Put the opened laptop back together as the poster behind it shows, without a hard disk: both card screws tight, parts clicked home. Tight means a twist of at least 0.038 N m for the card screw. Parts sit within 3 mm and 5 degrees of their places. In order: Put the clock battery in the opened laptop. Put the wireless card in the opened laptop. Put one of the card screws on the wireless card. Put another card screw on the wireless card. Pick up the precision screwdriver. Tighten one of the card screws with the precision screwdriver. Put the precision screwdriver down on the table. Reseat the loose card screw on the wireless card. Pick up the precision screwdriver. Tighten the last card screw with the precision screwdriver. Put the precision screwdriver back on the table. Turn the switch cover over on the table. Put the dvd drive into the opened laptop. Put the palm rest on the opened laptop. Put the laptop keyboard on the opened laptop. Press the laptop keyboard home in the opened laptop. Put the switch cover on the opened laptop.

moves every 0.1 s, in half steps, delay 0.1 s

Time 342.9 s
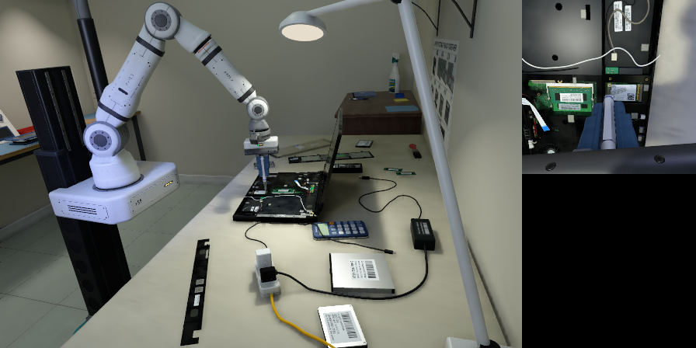C520 R494604527501600500401501512012e432476523

R496498500500418500500
R494500498500400500500
R494500498498398499500
R494500498500396500500
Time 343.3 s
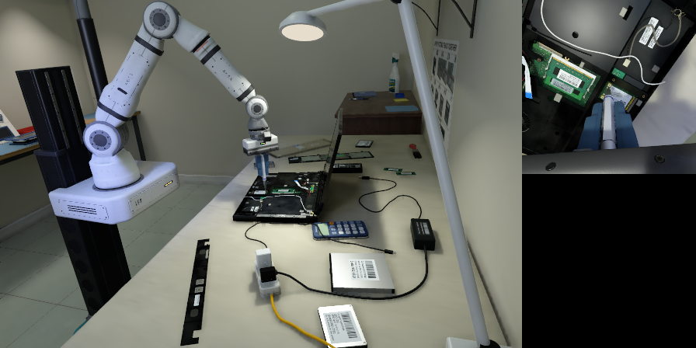C520 R493603527500600500411500455011e432475523

R495500496500396500500
R496500494500398500500
R498500495498398499500
R500500496498396499500
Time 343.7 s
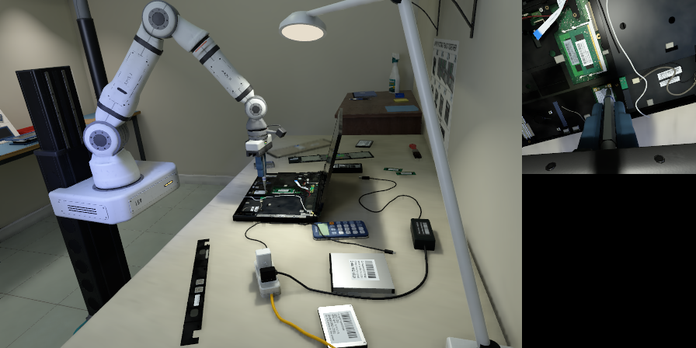C520 R493603526500600500466500406011e431475523

R500500496500402500500
R500502496500440500500
R499502497500478500500
R498504499
